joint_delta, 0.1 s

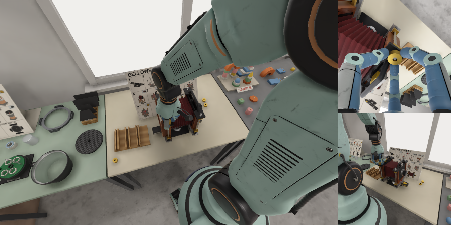R joints -7 -1 135 -1 39 -76, 307 40 257, 1 0 -100, 9 100 0, 24, tips 0 -20 146, 18 10 147, -18 9 147. Torso joints 310. Base. Camera 33 177 771, 50 -26 -83, -46 -89 0

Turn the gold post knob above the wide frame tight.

R499499501499499244503t500499500i501501500m499501500 B500500500
